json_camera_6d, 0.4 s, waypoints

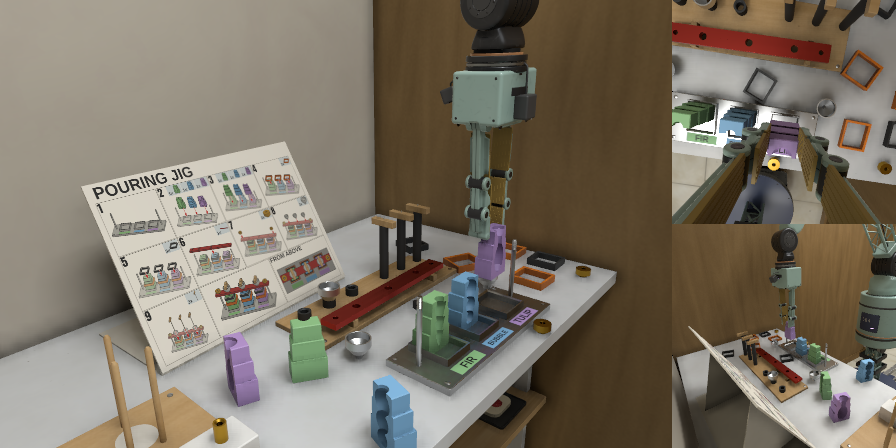R 251 -7 886, 4 95 32, 68 -26 69, 38. Camera 456, -3 -95 -32
{"arm": {"position": [0.251, -0.007, 0.886], "rotation": [-0.733, -0.190, 0.653, 0.679, -0.258, 0.688], "gripper": 0.038}}

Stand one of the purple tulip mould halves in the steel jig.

{"arm": {"position": [0.254, 0.029, 0.899], "rotation": [-0.722, -0.202, 0.661, 0.691, -0.259, 0.675], "gripper": 0.029}}
